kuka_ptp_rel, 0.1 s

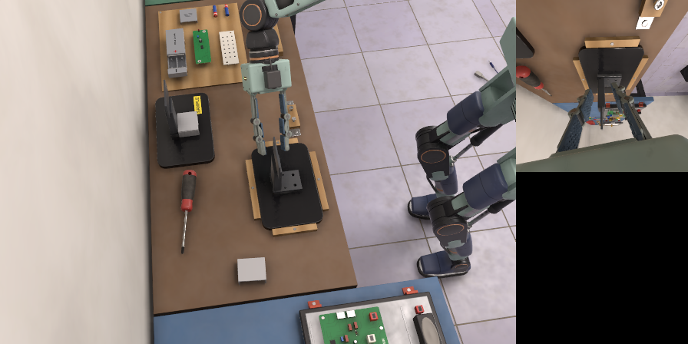R joints -2 67 -8 57 51 74 43, 654 168 890, -10 66 -74, -93 -32 -16, 43. Torso joints 385. Base. Camera 660 812 1809, 3 -52 -85, -100 -2 -2

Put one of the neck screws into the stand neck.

PTP_REL {A1 -0.90, A2 -2.96, A3 -0.83, A4 4.31, A5 -3.37, A6 -3.68, A7 -8.30}
GRIP(24.5)
